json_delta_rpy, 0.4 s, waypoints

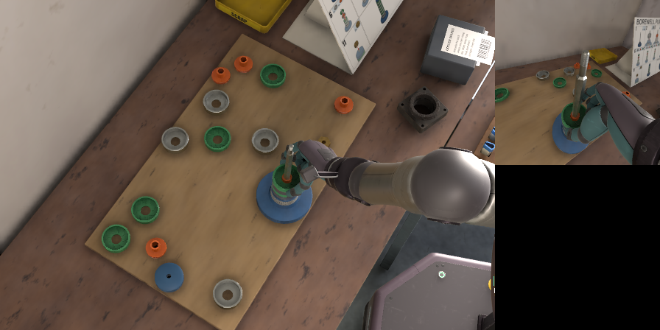R 543 -102 123, 46 18 -87, 36 -93 0, 37, tips 15 10 124, 15 78 125, 7 45 63, -10 42 56, -22 41 51. Camera 515 514 1500, 7 -41 -91, -98 -20 1

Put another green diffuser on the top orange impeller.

{"arm": {"position": {"x": -0.1, "y": -0.6, "z": -0.9}, "rotation": {"roll": 0.1, "pitch": 0.0, "yaw": 0.0}, "grip": 0.42, "thumb": {"thumb_x": 0.3, "thumb_y": -3.3, "thumb_z": 0.0}, "index": {"index_x": 0.2, "index_y": 3.6, "index_z": 0.2}, "middle": {"middle_x": 0.0, "middle_y": 0.1, "middle_z": 0.0}, "ring": {"ring_x": -0.5, "ring_y": -0.4, "ring_z": 0.5}, "little": {"little_x": 0.4, "little_y": 0.0, "little_z": 0.0}}}
